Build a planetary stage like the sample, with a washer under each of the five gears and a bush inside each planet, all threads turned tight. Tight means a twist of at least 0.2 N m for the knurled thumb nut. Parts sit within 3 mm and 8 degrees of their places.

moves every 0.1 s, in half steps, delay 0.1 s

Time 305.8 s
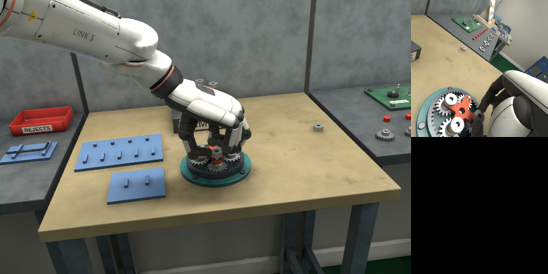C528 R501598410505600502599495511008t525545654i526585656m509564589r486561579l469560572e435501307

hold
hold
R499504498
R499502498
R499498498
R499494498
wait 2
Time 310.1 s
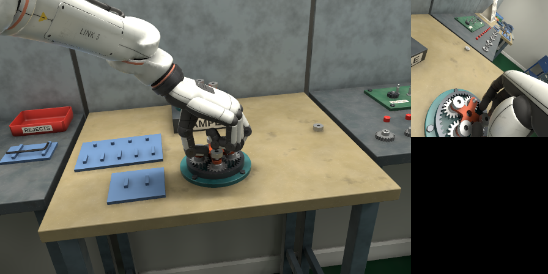C528 R498599413503600501599497511014t525543654i525594657m509562605r486557594l470556585e435502309

R497500457t500499500
R492498457t499498501i500496499
R524498475t498498501i500495499
R560496498i500495498
R538500518t499499500i500499500
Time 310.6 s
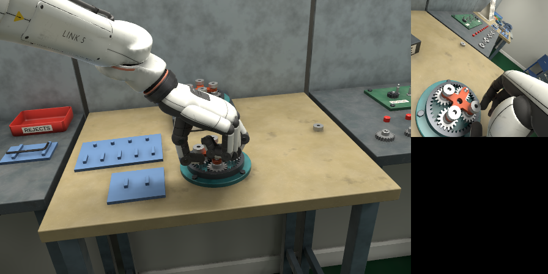C528 R500599405503600501599497511015t525541655i524593657m509562605r486557594l470556585e434500304

R498498532
R488498539i500501500
R495498541t505503499
R477500523t506506499
R454500500t504507498
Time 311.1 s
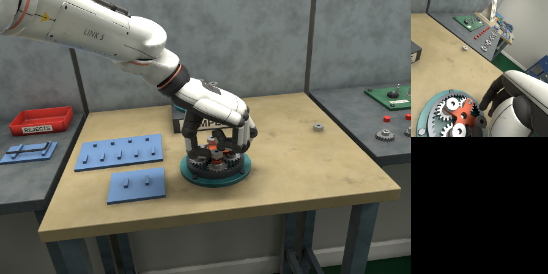C528 R503599413503600501599497511021t523535656i524593656m509562605r486557594l470556585e437503311

R466498480
R493496469t501500500
R496500455t500499500
R492500455t498498500i500496499
R524498475t498498501i500495499
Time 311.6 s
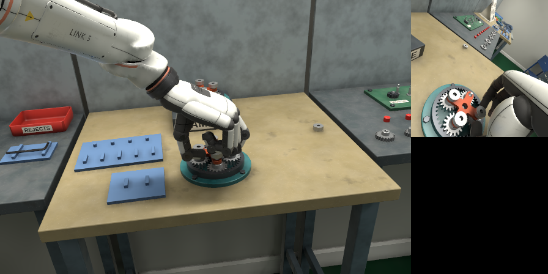C528 R498599407503600501599497511016t526542654i524597657m509562605r486557594l470556585e434500304

R560496500i501495499
R539498520i500499500
R498498532i500501500
R488498539
R493498541t506503499
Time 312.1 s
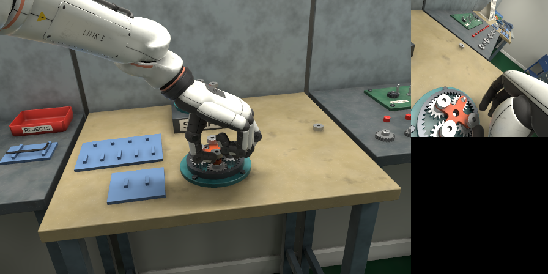C528 R504599409502600501599498511018t520538655i524592656m509562605r486557594l470556585e436502308

R475500523t506506498
R454500500t504507498
R467498480
R493496469
R497500457t500499500
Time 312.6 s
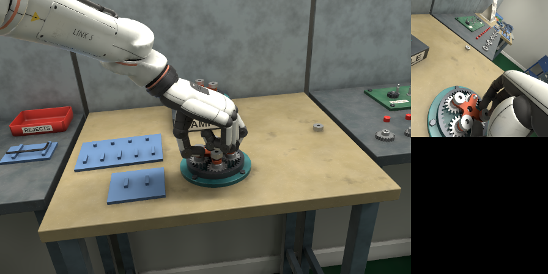C528 R498599413503600501599497512015t526543654i524595657m509562605r486557594l470556585e435502309

R492500455t499498501i500496499
R524498475t498498501i500495499
R560496498i500495499
R539498520i500499500
R498498532
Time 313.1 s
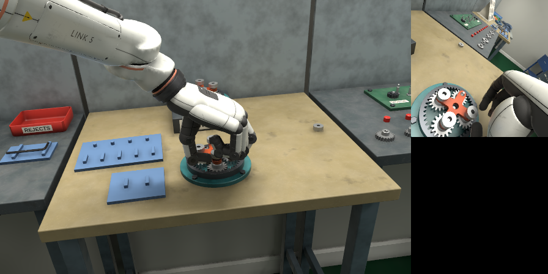C528 R505599406502600501599498511016t524540655i524592656m509562605r486557594l470556585e436501307

R488498539i500501500
R493498541t505503499
R475498523t506506498
R454498500t505507498
R467498480t502503499
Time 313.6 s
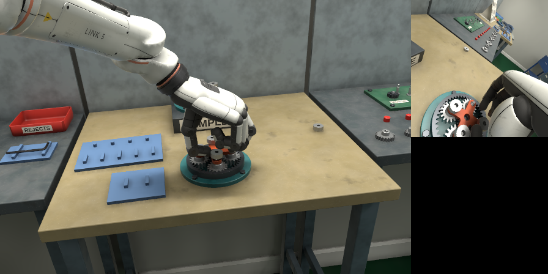C528 R500599414503600501599497511015t524541654i524593656m509562605r486557594l470556585e436502311

R493500469
R496502455t500499500
R492500457t499498501i500496499
R524498475t498498501i500495499
R558496499i500496499
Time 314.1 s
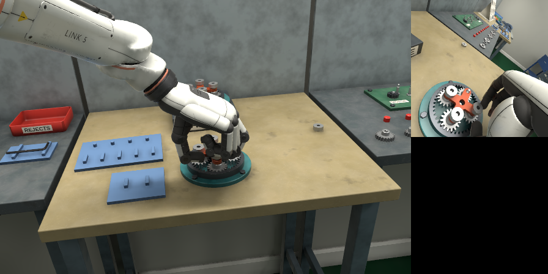C528 R498599406503600501599497511015t526541654i524594657m509562605r486557594l470556585e434500304

R538498518i500499500
R500498531i500501500
R488498541t502501500
R493498541t505503500
R476498525t506506499
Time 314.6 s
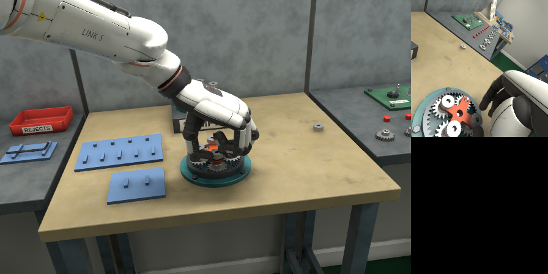C528 R503599411502600501599498511021t520536656i524593656m509562605r486557594l470556585e437502310

R454500500t504507498
R467500480t502503499
R493498467
R496500455t500498500
R489498460t498498500i500496499
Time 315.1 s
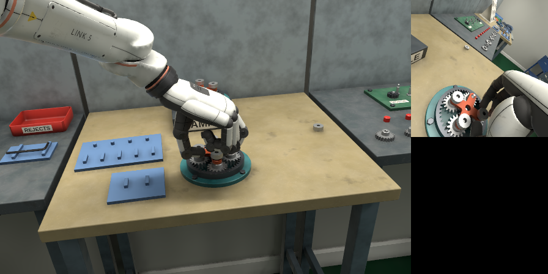C528 R498599411503600501599497512015t526543654i524596657m509562605r486557594l470556585e435502308

R503498495i500495499
R522498527i501495499
R520500528i501496499
hold
Ri500501500
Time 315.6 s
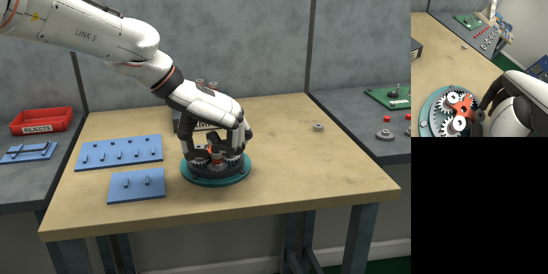C528 R500599411502600501599497511015t524541654i525592656m509562605r486557594l470556585e436502309

R499496498
R501498496
R502498483
R507498471
R522496475
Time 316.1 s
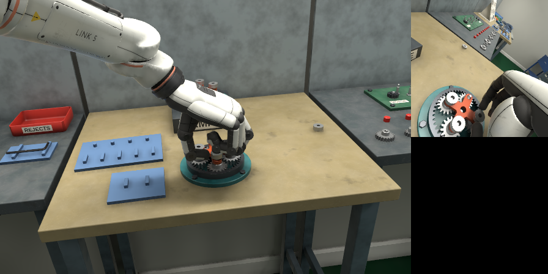C528 R501599408503600501599497511016t524541654i525593657m509562605r486557594l470556585e435501306

R532498489
R515498510
R490498530
R488498541t502501500
R493498541t505503500
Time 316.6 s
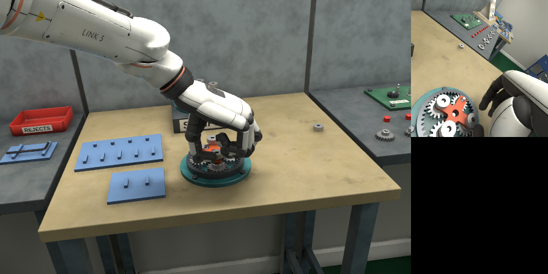C528 R503599410502600501599497511019t520537655i525593657m509562605r486557594l470556585e437502309

R477500523t506506500
R455500502t505507499
R467500480t502503499
R493498467t501500500
R498500457t499499500
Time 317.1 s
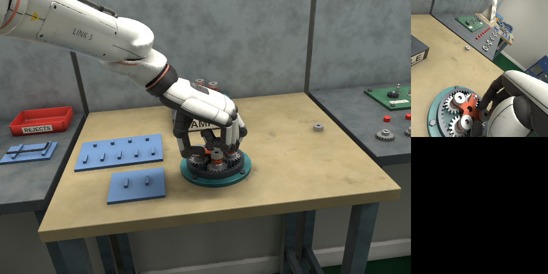C528 R498599413503600501599496512015t526543654i525595657m509562605r486557594l470556585e435502309

R494500456t499498501i500496499
R525498477t499498500i500495498
R558496499
R541498520i500499500
R500500531t499500500i500501500
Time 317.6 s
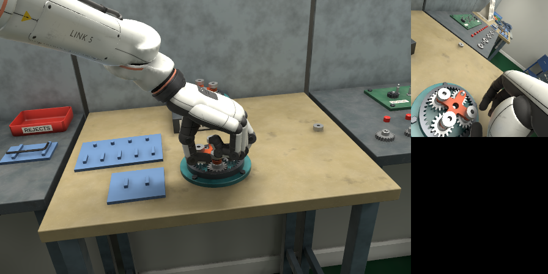C528 R505599406502600501599497511016t524540655i524592656m509562605r486557594l470556585e436501307

R488498541i500501501
R493498541t504504500
R476498525t505506499
R455498502t504507499
R467498480t502503499
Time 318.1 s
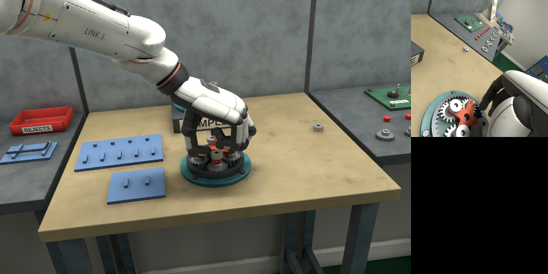C528 R501599414503600501599497511017t524539655i524593657m509562605r486557594l470556585e437503312

R495500466t502499500
R498500455t500498500i500497498
R492500457t499498500i500496498
R524498475i500495498
R558496499i500496499
